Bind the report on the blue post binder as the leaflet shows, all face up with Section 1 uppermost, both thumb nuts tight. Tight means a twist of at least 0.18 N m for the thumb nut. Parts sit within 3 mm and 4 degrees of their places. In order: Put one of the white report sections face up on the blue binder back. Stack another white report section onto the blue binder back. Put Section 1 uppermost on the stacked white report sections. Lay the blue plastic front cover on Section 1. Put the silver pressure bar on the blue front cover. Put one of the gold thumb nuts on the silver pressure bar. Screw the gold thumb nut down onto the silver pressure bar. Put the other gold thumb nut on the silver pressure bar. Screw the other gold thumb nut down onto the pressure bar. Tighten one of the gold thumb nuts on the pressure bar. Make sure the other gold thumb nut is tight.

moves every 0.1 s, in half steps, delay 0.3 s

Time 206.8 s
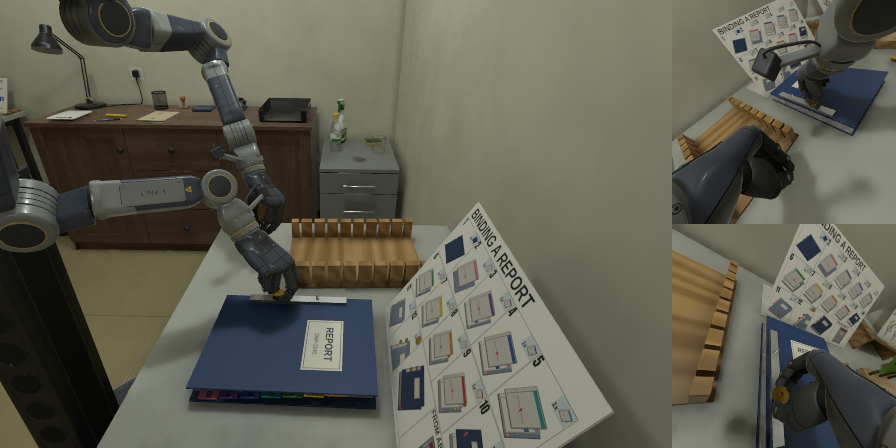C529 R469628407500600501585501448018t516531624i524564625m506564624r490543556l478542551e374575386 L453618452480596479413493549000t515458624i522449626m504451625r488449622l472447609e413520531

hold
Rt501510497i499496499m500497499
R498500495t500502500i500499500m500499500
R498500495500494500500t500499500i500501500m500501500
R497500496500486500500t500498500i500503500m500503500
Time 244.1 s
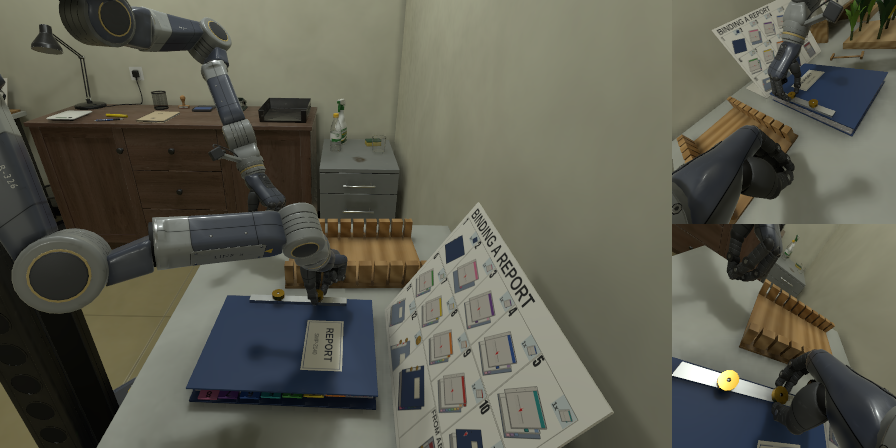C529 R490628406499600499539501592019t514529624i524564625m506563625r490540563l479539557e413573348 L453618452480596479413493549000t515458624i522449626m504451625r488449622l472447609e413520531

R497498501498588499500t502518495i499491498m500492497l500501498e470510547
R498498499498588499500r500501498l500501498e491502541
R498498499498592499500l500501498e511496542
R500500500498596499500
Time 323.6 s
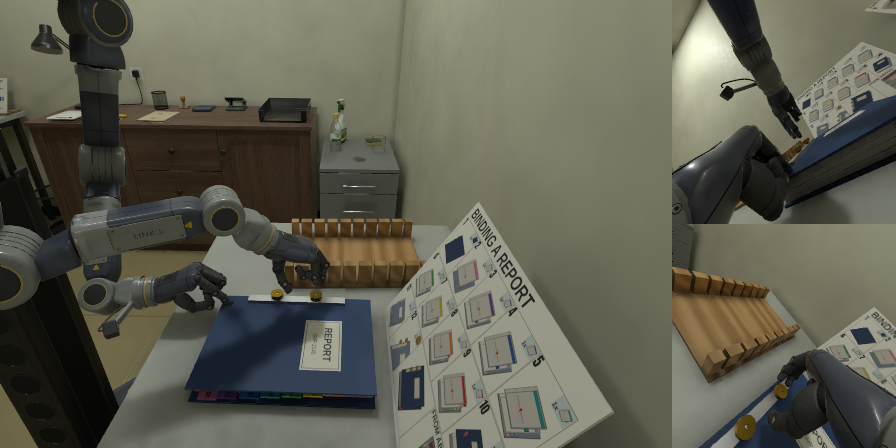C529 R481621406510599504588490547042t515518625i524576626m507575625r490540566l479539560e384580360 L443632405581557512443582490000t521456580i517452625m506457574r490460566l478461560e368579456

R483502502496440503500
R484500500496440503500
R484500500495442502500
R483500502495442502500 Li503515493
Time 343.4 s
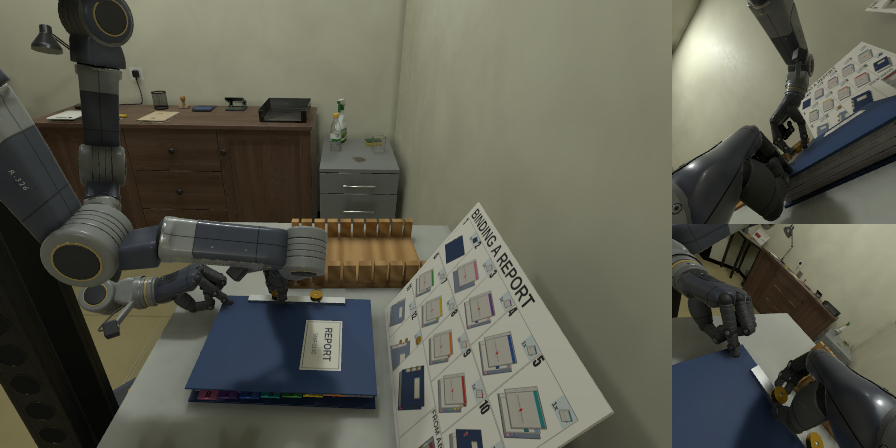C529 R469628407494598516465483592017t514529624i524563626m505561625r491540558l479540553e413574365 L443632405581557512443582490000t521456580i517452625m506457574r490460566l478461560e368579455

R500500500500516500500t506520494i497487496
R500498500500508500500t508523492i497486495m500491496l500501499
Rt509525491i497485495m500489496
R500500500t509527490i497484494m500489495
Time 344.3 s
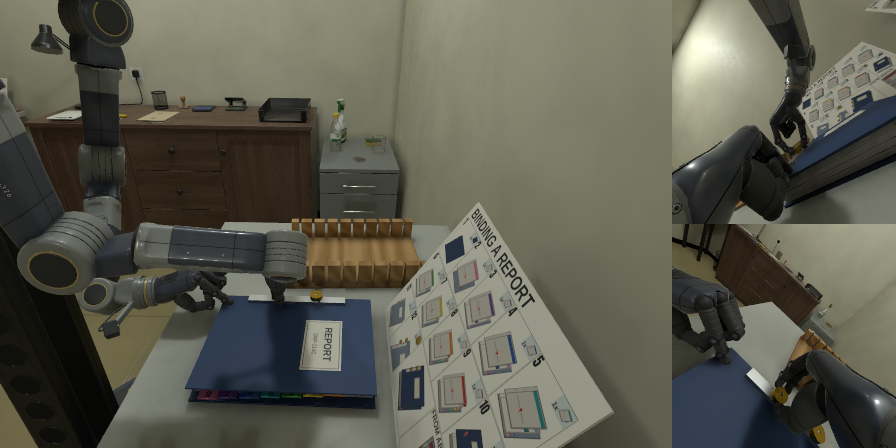C529 R469628407497599517483483597016t511530624i524562626m506561625r490543556l478542551e404577364 L443632405581557512443582490000t521456580i517452625m506457574r490460566l478461560e368579455

R498500499502526501500
R498500499503524499500
R500498500501518498500t514527490
hold
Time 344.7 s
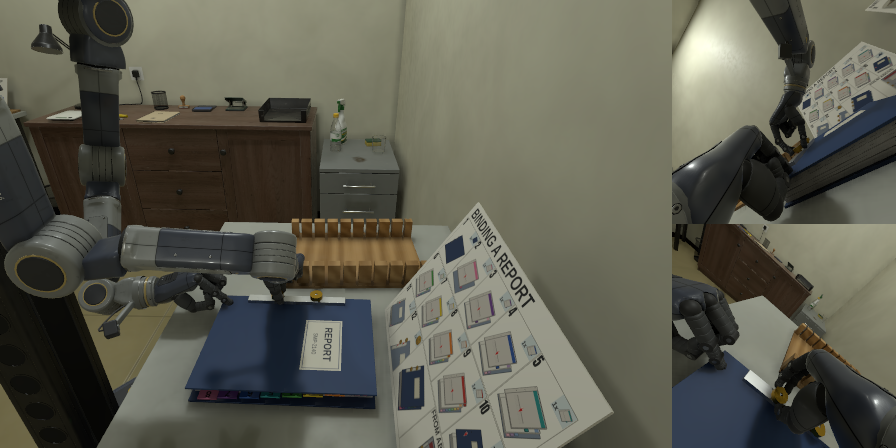C529 R469628407500599517498483599016t510530623i524562626m506561625r490543556l478542551e398579364 L443632405581558512443582490000t521456580i517452625m506457574r490460566l478461560e368579455

R502500501
hold
hold
R500500500500512500500
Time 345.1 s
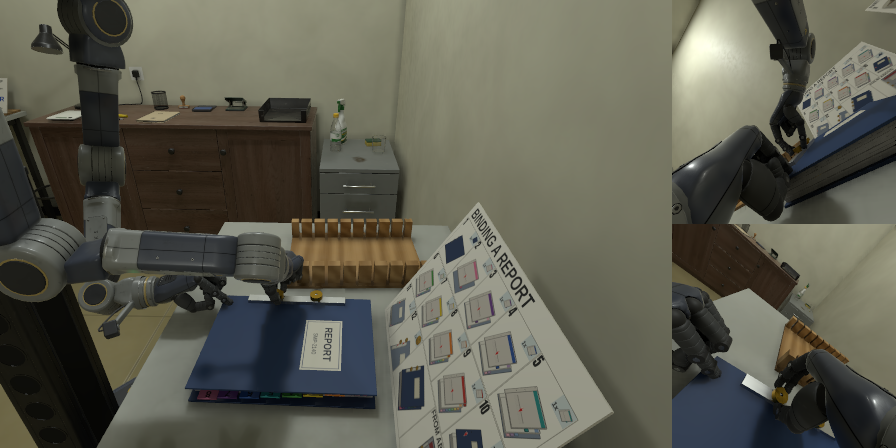C529 R469628407502598517508482598016t512530624i524561626m506562625r490543556l478542551e395579363 L443632405581557512443582490000t521456580i517452625m506457574r490460566l478461560e368579455

R500500500500526500500
R500500500500532500500
R500500500500534500500
R502500501500534500500t513527489i496484493m500487494
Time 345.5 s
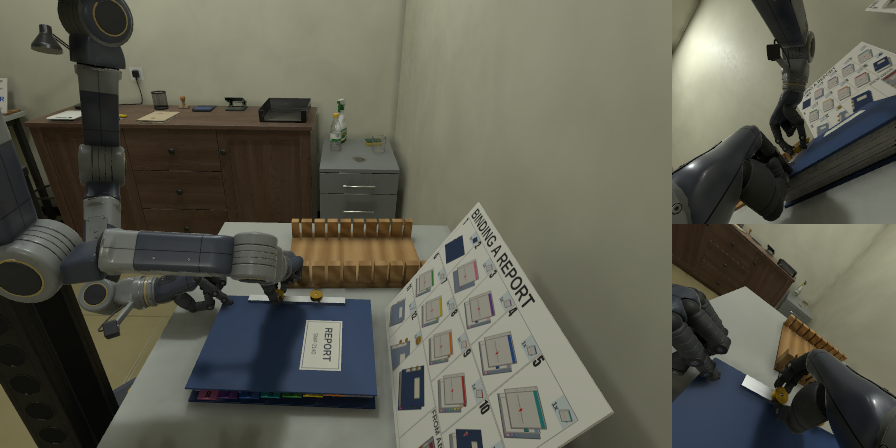C529 R469628407503599517514483598017t513530624i524561626m506562625r490543556l478542551e394580363 L443632405581557512443582490000t521456580i517452625m506457574r490460566l478461560e368579455

R499500502502528501500
R496500503502516501500t513527489i496482492m500491496
hold
hold
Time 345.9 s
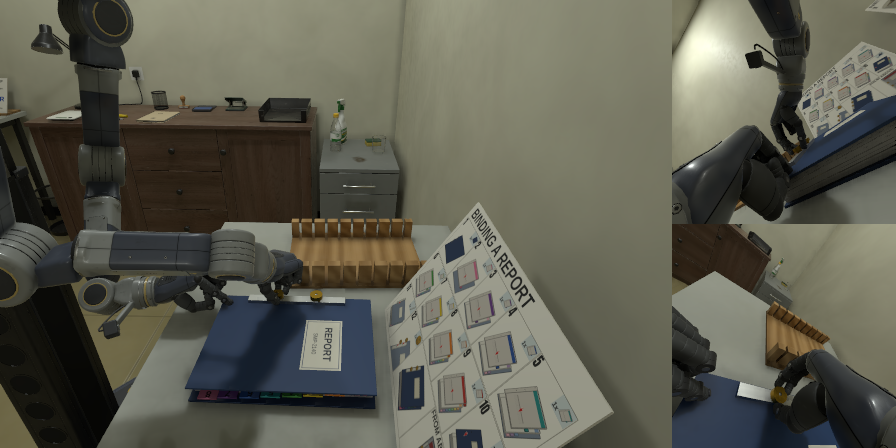C529 R470628406507598516539483590016t512530624i524563626m507560624r490543556l478542551e384580361 L443632405581558512443582490000t521456580i517452625m506457574r490460566l478461560e368579455

Rt511521493i498486495m499493497
Rt504507498i500495498m500498499
Rt500499500i500501500m500501500
Rt501498500i500502500m500502500
Rt501497500i499503500m500503500
R497500501t501497500i500504500m500504500
Rt503490500i500510500m500512500r500500503l500498504
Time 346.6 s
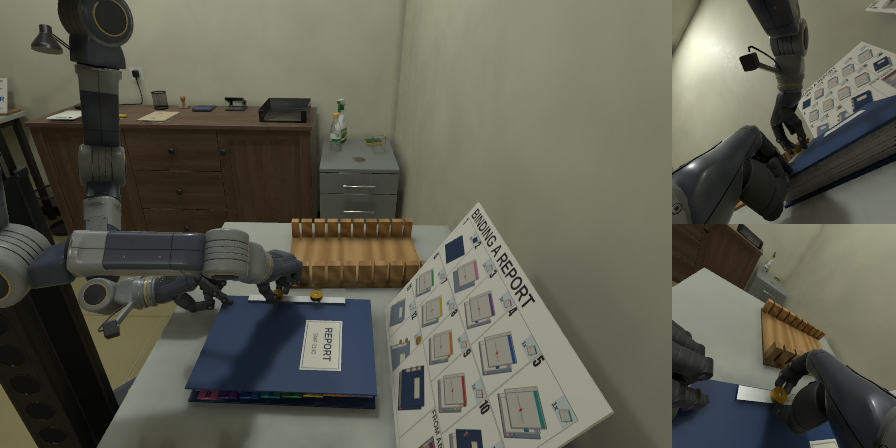C529 R470628406507598516541483589018t511529624i524563625m507561625r490543556l478542551e383580361 L443632405581557512443582490000t521456580i517452625m506457574r490460566l478461560e368579455

Rr500499504l500499503
Rt503495501m500507501r500498507l501498506
Rl501500503
Rr500501503l500500503
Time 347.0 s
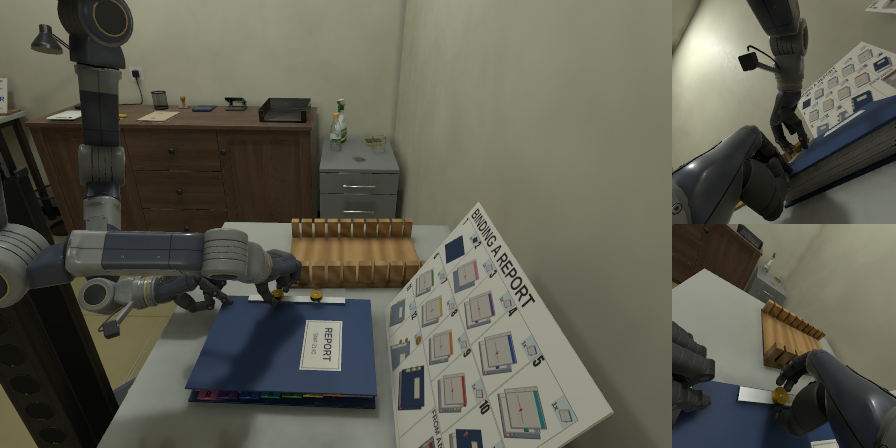C529 R469628407507598516541482589030t512523624i523569626m507568625r490543557l478541552e383580361 L443632405581557512443582490000t521456580i517452625m506457574r490460566l478461560e368579455

Rr500500502l500500502
R500496500l501499503
R500482500500496500500r500499502l501500501
R504470500500492500500l500500501
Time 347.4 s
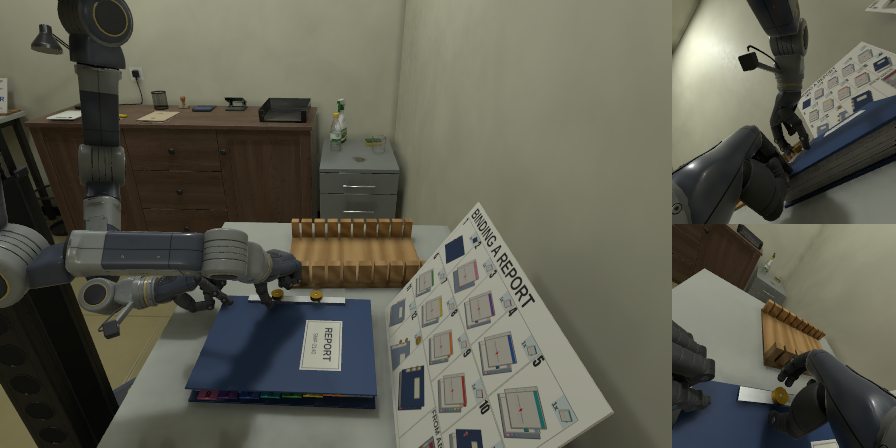C529 R469628407507598516541482589041t515518625i523575625m507575626r490542564l478540557e383580361 L443632405581557512443582490000t521456580i517452625m506457574r490460566l478461560e368579455

R521472500500484500500
R539484499500476500500
R556494498500468500500
R564498499500462500500
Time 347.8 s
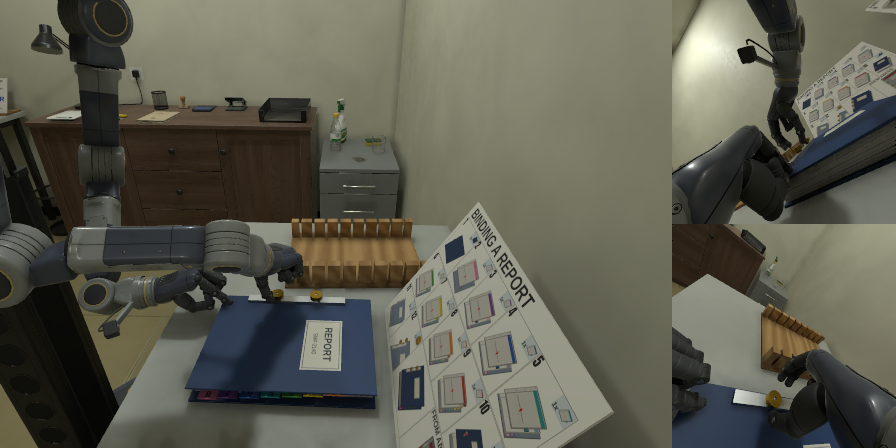C529 R470624407507598516537482591041t515518625i523575625m507575626r490541566l479539559e384580361 L443632405581557512443582490000t521456580i517452625m506457574r490460566l478461560e368579455

R560498499500464500500
R549498497498468499500
R535500499498476499500
R523498499500484500500
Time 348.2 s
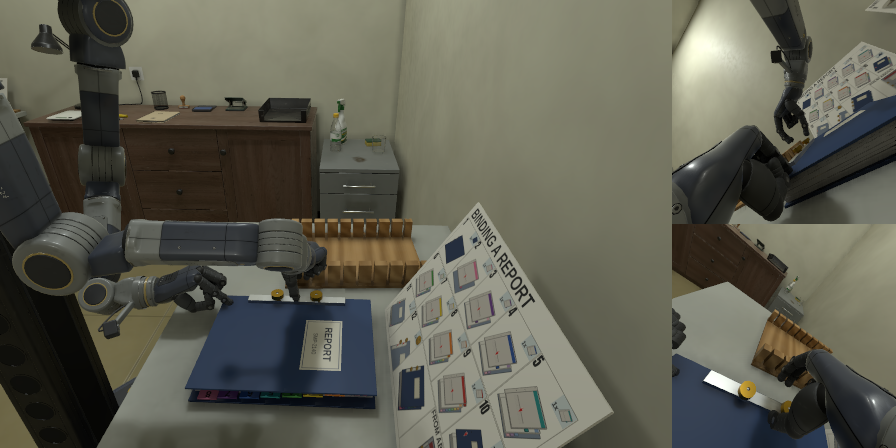C529 R482622406502598518513482598041t515518625i523575625m507575626r490541566l478539560e403578364 L443632405581557512443582490000t521456580i517452625m506457574r490460566l478461560e368579455

hold
R502500501500498500500
hold
hold
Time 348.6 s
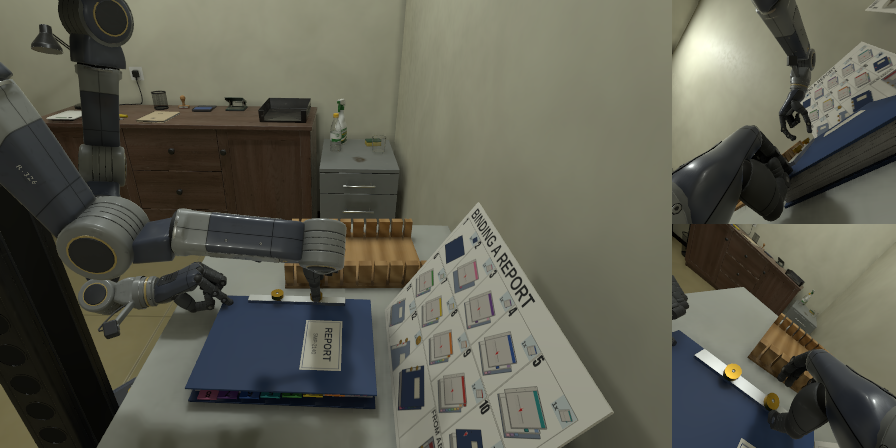C529 R489622406500598518497482598041t515518625i523575625m507575626r490541566l478539560e419572365 L443632405581558512443582490000t521456580i517452625m506457574r490460566l478461560e368579455

hold
hold
R498500499
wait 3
R498512499t500504500i500499500m500498500
R498526499t501513497i500494499m500494498r500500499l501500499
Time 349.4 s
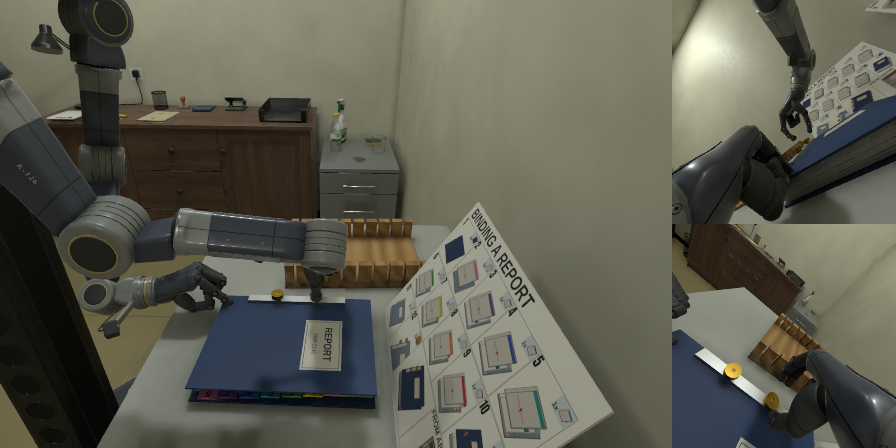C529 R489622406499598518496482598041t515518625i523575625m507575626r490541566l478539560e419571365 L443632405581557512443582490000t521456580i517452625m506457574r490460566l478461560e368579455

R500528500t500504499i500498499m500498499r500499500l501500500
R502522501t501512497i500494499m499494498r500500499l500500499
R500512500t500496501i500500501m500500501r500500501l500500501
Rt500504500i500498500m500498500r500500499l500500499
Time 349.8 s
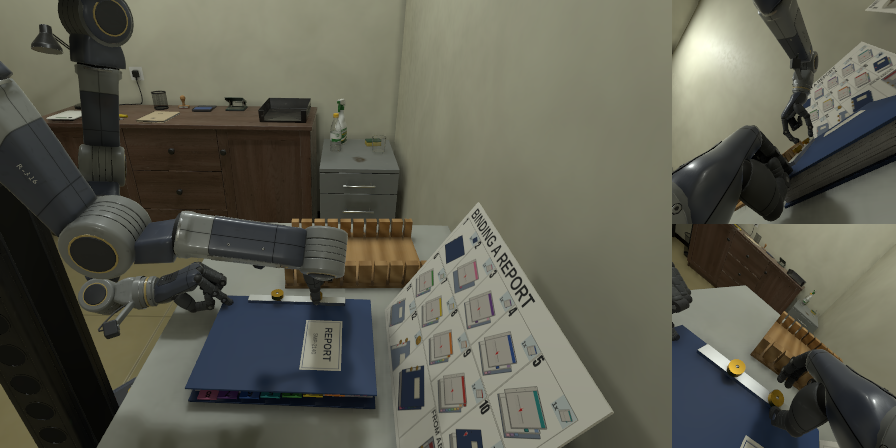C529 R489627406499598518496482598029t515527623i523571625m507571624r490540565l479539559e420571365 L443632405581558512443582490000t521456580i517452625m506457574r490460566l478461560e368579455

Rt499494501i500501500m500502501r500500501l500500501
Rt500500501i500497500m500497501
Rt500497501m500496501
Ri500497500m500495500
Ri500496500m500494500
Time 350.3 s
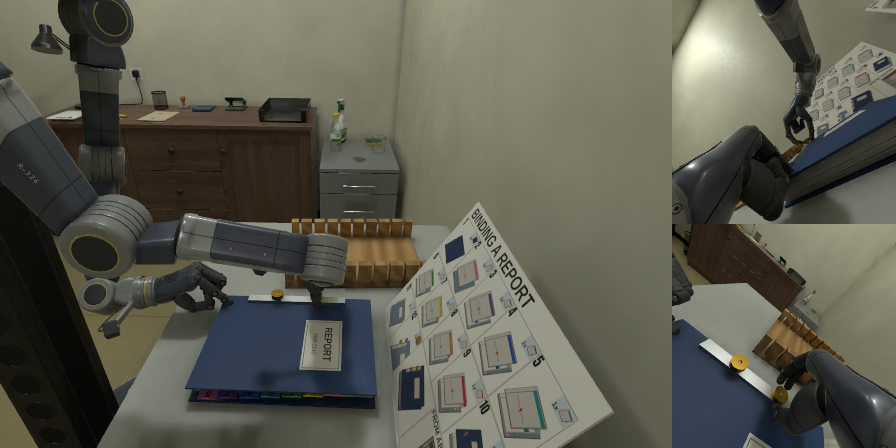C529 R489628406499598518496482598029t515526624i523570625m506570625r490540566l479539559e420571365 L443632405581557512443582490000t521456580i517452625m506457574r490460566l478461560e368579455

Ri500496500m500495500
Ri500496500m500495500
Ri500498500m500500499
Rt500508498i500498499m500496498r500500499l501500499
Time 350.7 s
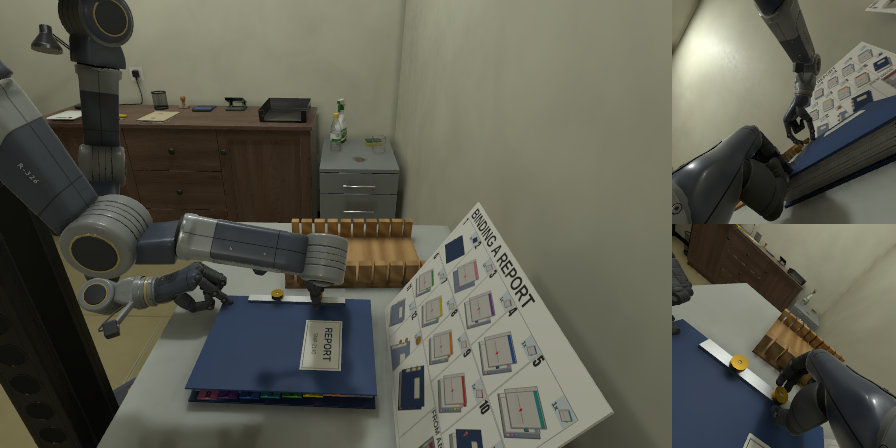C529 R489628406499598518496482598025t515525625i523566625m506564625r490540566l478539560e420571365 L443632405581557512443582490000t521456580i517452625m506457574r490460566l478461560e368579455

Rt501518495i499494498m500492496r500500497l501500497
Rt502526491i498489496m499487494
Rt503525491i498487496m499486494r500500497l500500497
Rm499485494r500500497
Rr500500497l501500498
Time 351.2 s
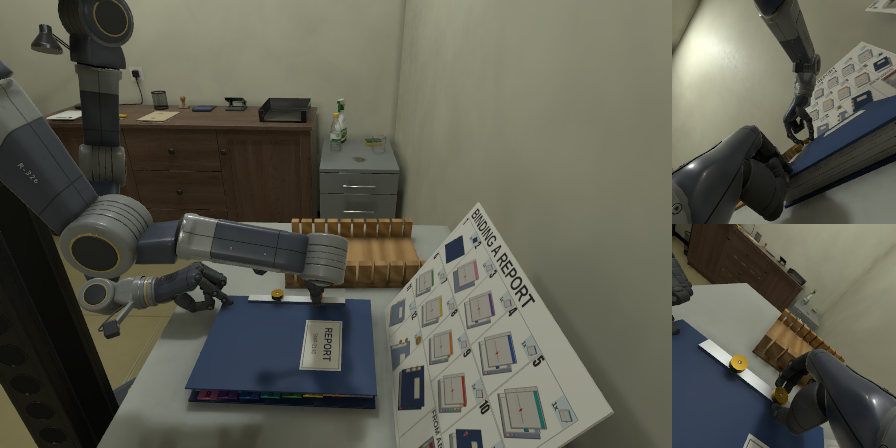C529 R489628406499598517496483598018t515529623i524563625m507562625r490540564l479539558e420571365 L443632405581558512443582490000t521456580i517452625m506457574r490460566l478461560e368579455

Rr500500497l501501498
Rt503524491r500500497l501501498
R500500500500502500500l500500498
R500500500500512500500r500501498l500500498
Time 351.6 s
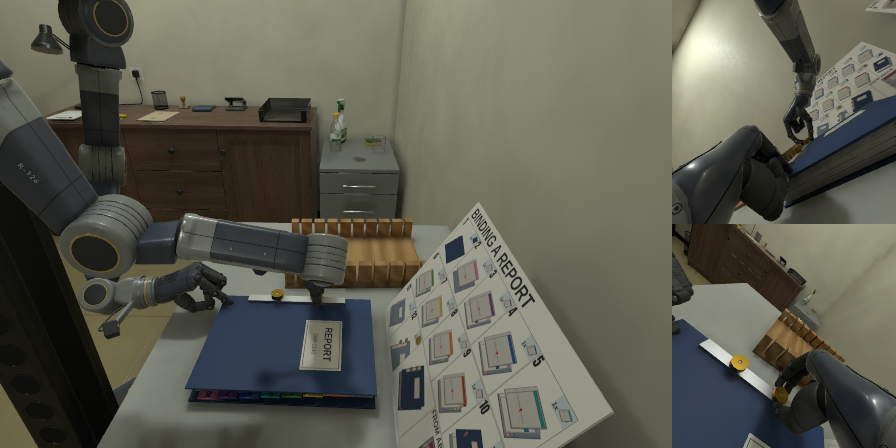C529 R489628406499598517496483598017t515530623i524562625m506561625r490540561l479539555e420571365 L443632405581558512443582490000t521456580i517452625m506457574r490460566l478461560e368579455

R497498501500522500500
R497498501500528500500
R500500500500530500500m499485493r499501499l500501499
R500500500500532500500
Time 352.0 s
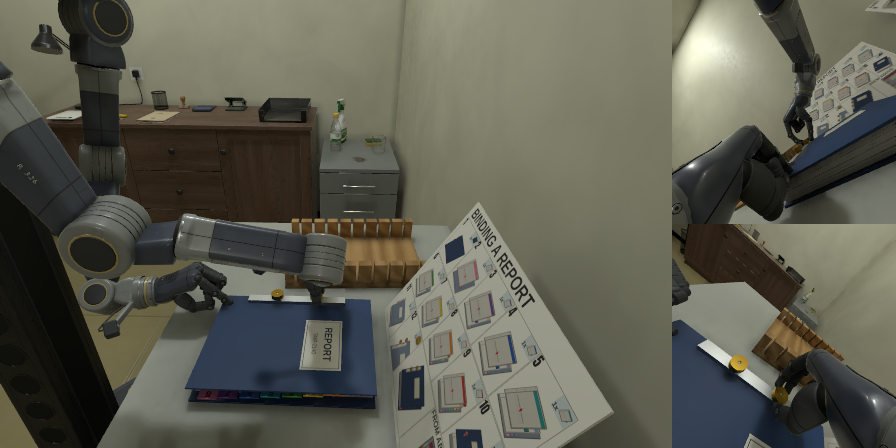C529 R489628406500598517500483598017t515530623i524562625m506561625r491540558l479540553e419572365 L443632405581558512443582490000t521456580i517452625m506457574r490460566l478461560e368579455

R498498499500532500500t507524492
R497498501500528500500m501488493r500501499l500501499
R497500501501524498500
R497500501501514498500t509524491i497487495r500501499
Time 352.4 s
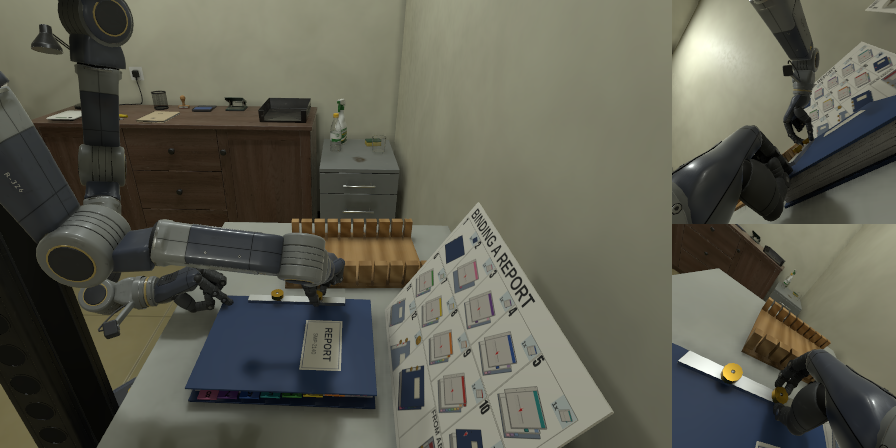C529 R489628406504599517522483596016t512530623i524562625m505560625r490542557l479541552e410575365 L443632405581557512443582490000t521456580i517452625m506457574r490460566l478461560e368579455

hold
R497498501
Rt511524491
R497498501500502500500
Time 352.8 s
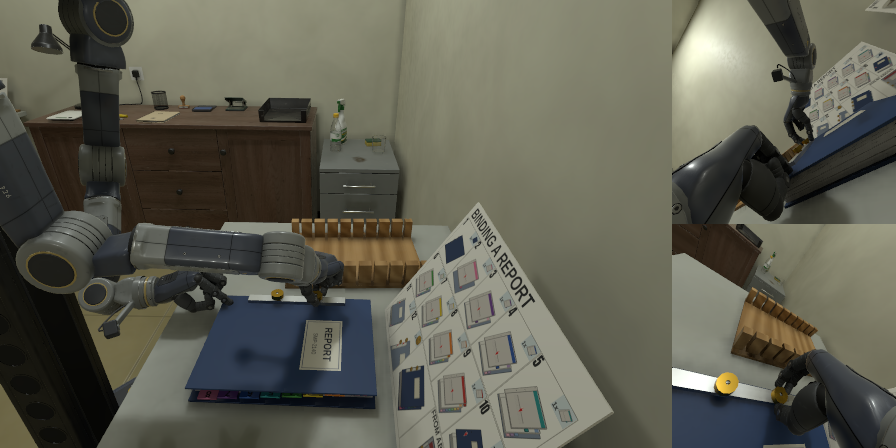C529 R489628406507598516538483591016t511530623i524562625m507560625r490542556l478542551e403578365 L443632405581558512443582490000t521456580i517452625m506457574r490460566l478461560e368579455

R497498501500514500500
R496498500502524501500t512525491m499487494
R495498502502528501500
R496498503500528500500
R497498501500518500500t514525491m499486493
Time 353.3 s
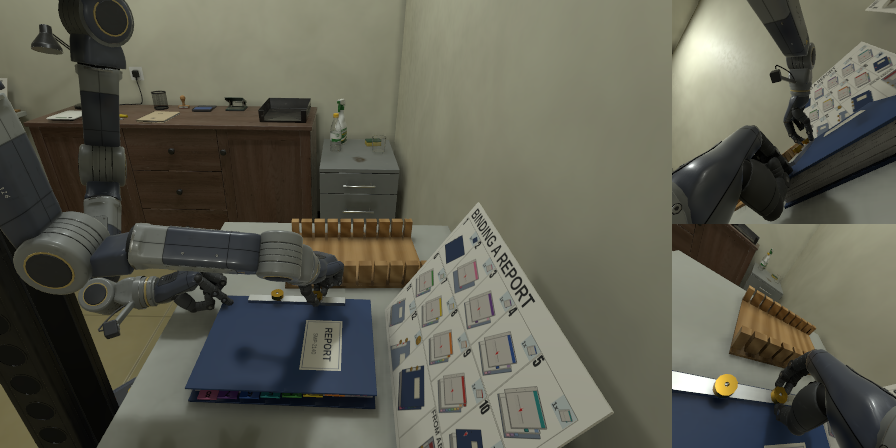C529 R489628406508599515542483589016t511530623i524562625m507560625r490543556l478542551e402578365 L443632405581558512443582490000t521456580i517452625m506457574r490460566l478461560e368579455

hold
hold
Rt508519494i498490497m499488495
Rt503507498i499497499m499496498
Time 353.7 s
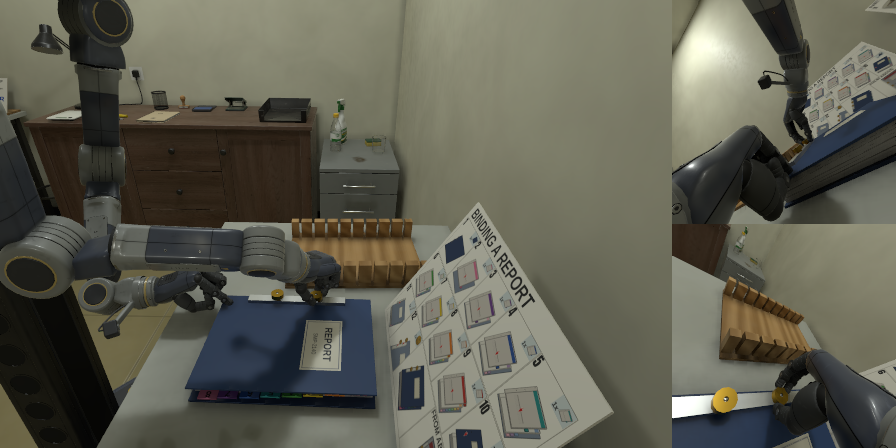C529 R489628406510598514557483580017t513530623i524562625m507562626r490543556l478542551e396579364 L443632405581557512443582490000t521456580i517452625m506457574r490460566l478461560e368579455

R500500500500502500500t500499500i500501500m500501500
Rt500498500i500502500m500502500
Rt500497500i500503500m500503500
Rt500497500i500504500m500504500
Rt501490500i500511500m500511499r500500503l500498504
Rt502492500i500509500r500499504l500499503
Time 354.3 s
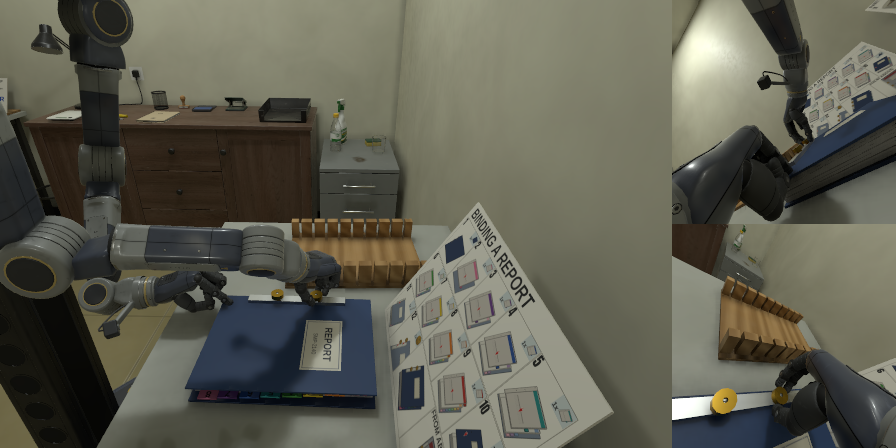C529 R489628406510599514557483580022t513527624i524564625m507564626r490543556l478542551e396579364 L443632405581557512443582490000t521456580i517452625m506457574r490460566l478461560e368579455

Rt502495501r500498507l501498506
Rr500499504l500500503
Rr500500503l500500503
Rr500500502l500500502
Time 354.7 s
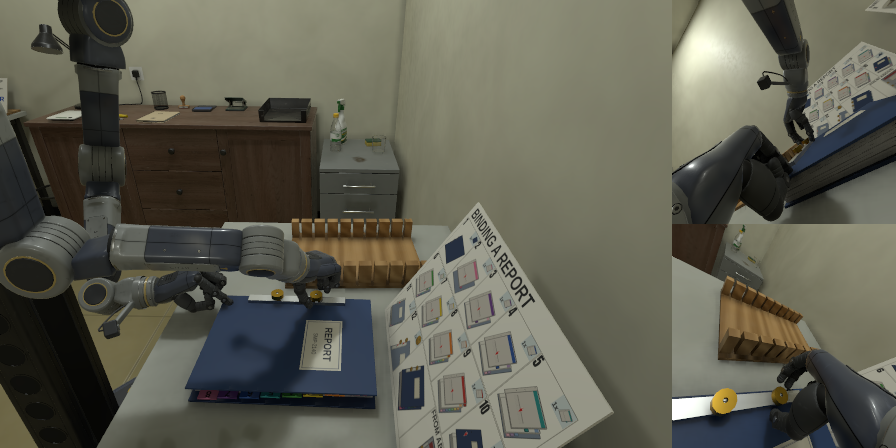C529 R489628406510598514558483580039t514519624i524574625m507574625r490542558l478540553e396579364 L443632405581557512443582490000t521456580i517452625m506457574r490460566l478461560e368579455

R500496500r500500502
R500478500r500500502
R497460501t500496499i500504500m500504500l501500501 L502512505
R493450501t500488499i500513500m500513500r500499501 L502496505
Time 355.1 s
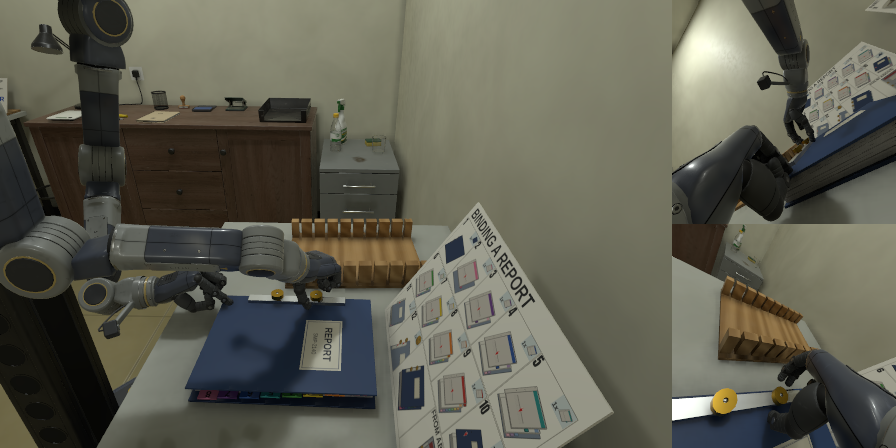C529 R489628406510598514558483580042t515518625i524575625m507575625r490541564l478540558e396579364 L443632405581557512443582490000t521456580i517452625m506457574r490460566l478461560e368579455

R486446501t500487500i500513500m500513500r500499501 L502480505
R465446501l500499501 L500466504
R440448501 L498454504i501506497
R424448502 L497442501i499493503
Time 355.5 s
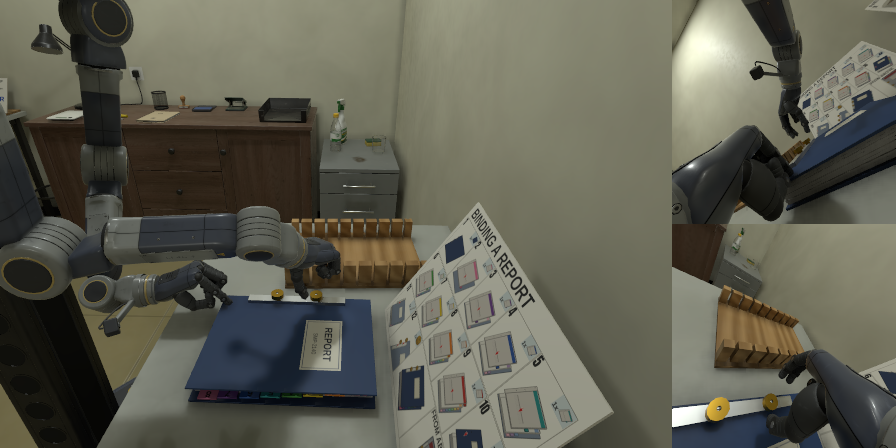C529 R488619406510598514558483580058t515510624i524584625m507584625r490540566l479540559e395579364 L444631405580558512442581490000t521456580i518459622m506457574r490460566l478461560e368579457

R419452502 L498434499i498490504
R421456503 L498438499i498491504
R427460504 L497452501
R442468502 L497474501
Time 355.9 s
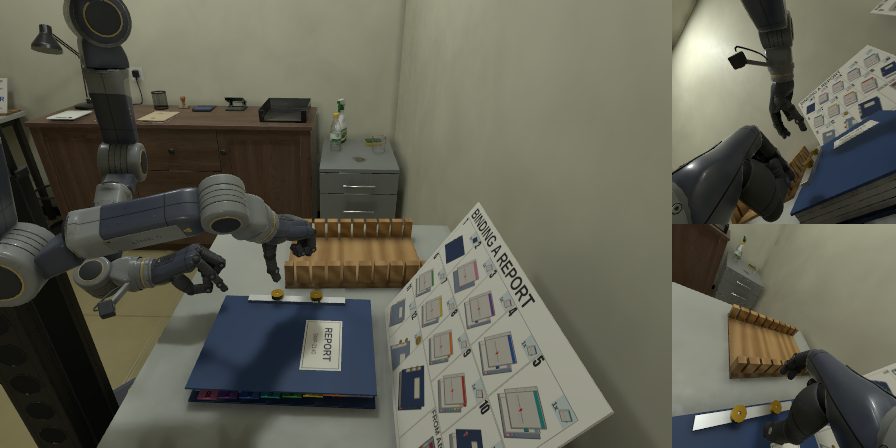C529 R475607406511598514558482580070t515504624i524589625m507589625r490540566l479539560e386580362 L444620406580559512442581491000t521457581i519460621m506457574r490460566l478461560e374580466

R459476500
R478488499
hold
hold
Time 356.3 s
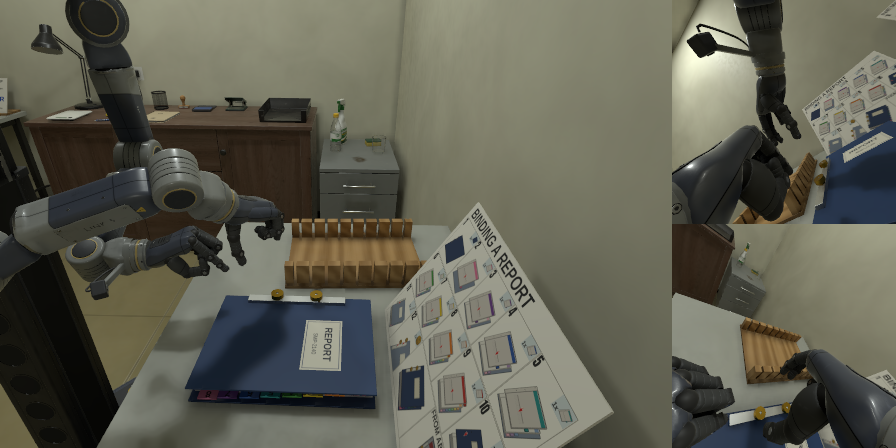C529 R461599406511598514558483580070t515504624i524589625m507589625r490540566l479539560e374580357 L443612405580559513442581491000t521456580i517452624m506457574r490460566l478461560e381580471

hold
hold
R497500501
hold
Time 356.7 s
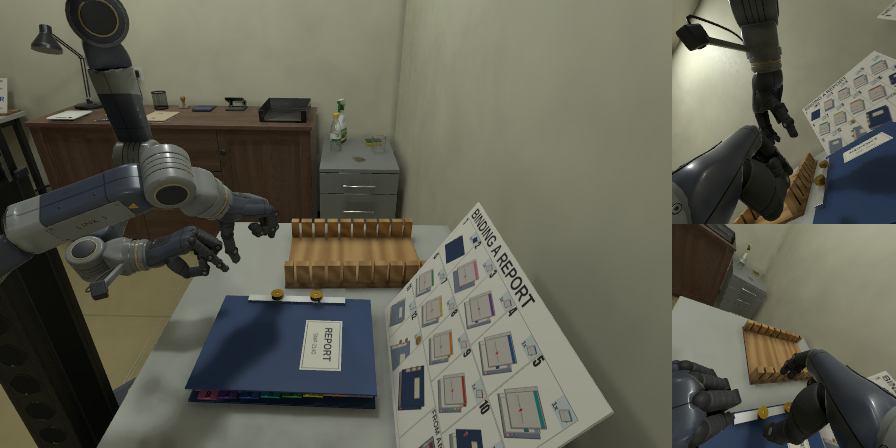C529 R459598406510599514558483580070t515504624i524589625m507589625r490540566l479539560e372579357 L444612405580559513442581491000t521456580i517452624m506457574r490460566l478461560e381580471

R496500503
hold
hold
hold
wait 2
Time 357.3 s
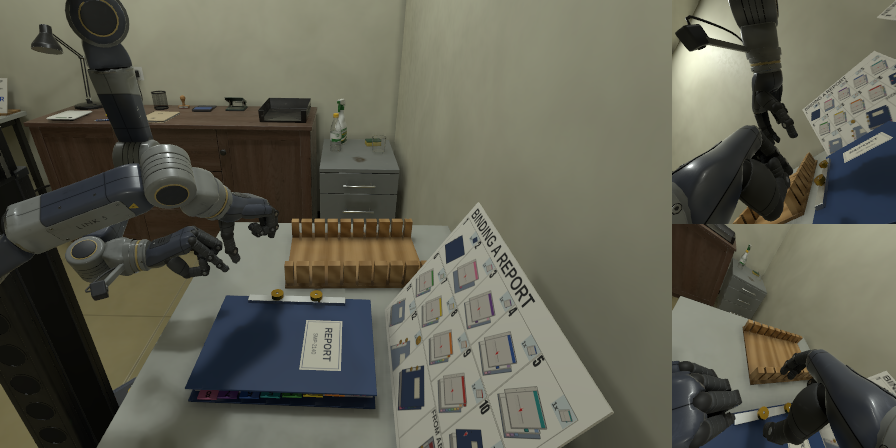C529 R459599407510599514558483580070t515504624i524589625m507589625r490540566l479539560e372579357 L443612405580559513442581491000t521456580i517452624m506457574r490460566l478461560e381580471

hold
hold
hold
hold
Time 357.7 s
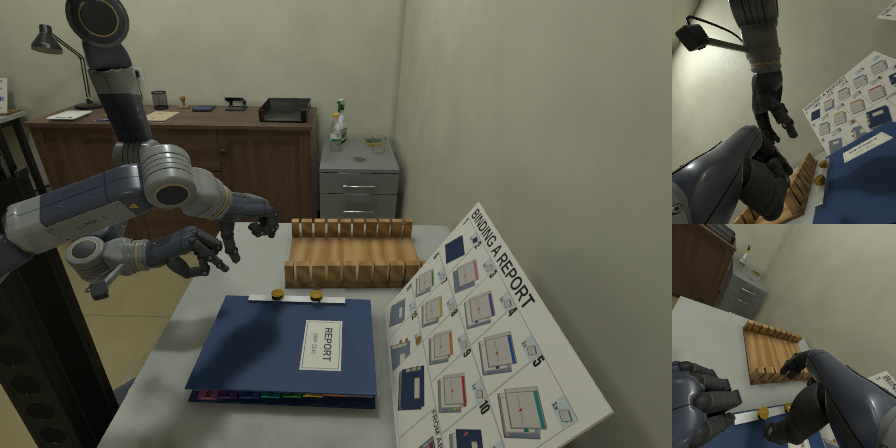C529 R459599407510599514558483580070t515504624i524589625m507589625r490540566l479539560e372579357 L443612405580559513442581491000t521456580i517452624m506457574r490460566l478461560e381580471

hold
hold
hold
hold
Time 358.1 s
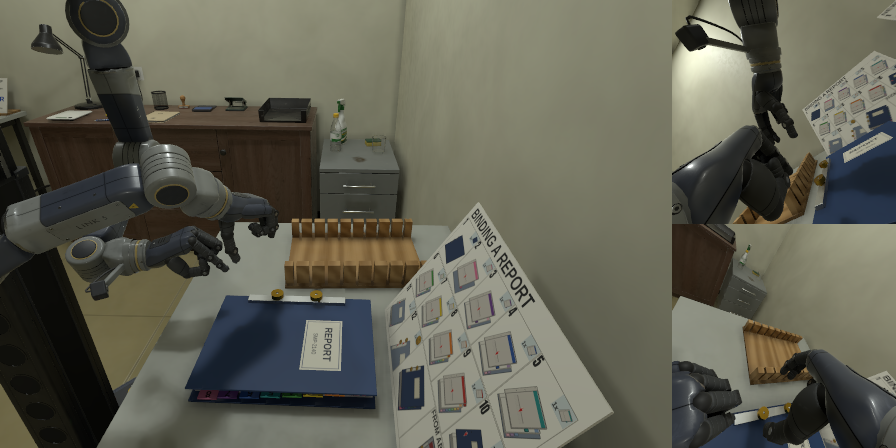C529 R459599407510599514558483580070t515504624i524589625m507589625r490540566l479539560e372579357 L443612405580559513442581491000t521456580i517452624m506457574r490460566l478461560e381580471

done
